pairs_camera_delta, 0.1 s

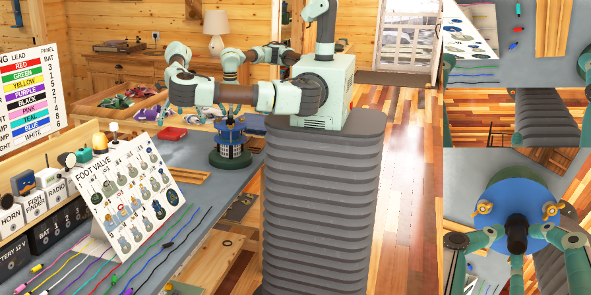R 38 -151 2017, 1 93 36, 89 16 -44, 36, tips 0 -26 147, 23 12 147, -23 13 146. L -150 -107 1708, 1 93 36, -13 -35 93, 142, tips 0 88 144, 76 -44 143, -76 -44 143. Base. Camera 1601, -1 -93 -36

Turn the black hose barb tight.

R: position x=+0 y=-1 z=+0 rotation rx=+0.0 ry=+0.1 rz=+0.0 grip=-4 thumb thumb_x=+0 thumb_y=+4 thumb_z=+0 index index_x=-4 index_y=-2 index_z=+0 middle middle_x=+3 middle_y=-2 middle_z=+0 | L: index index_x=+0 index_y=+0 index_z=+0 middle middle_x=+0 middle_y=+0 middle_z=+0 | base forward=+0 left=+0 turn_left=+0.0
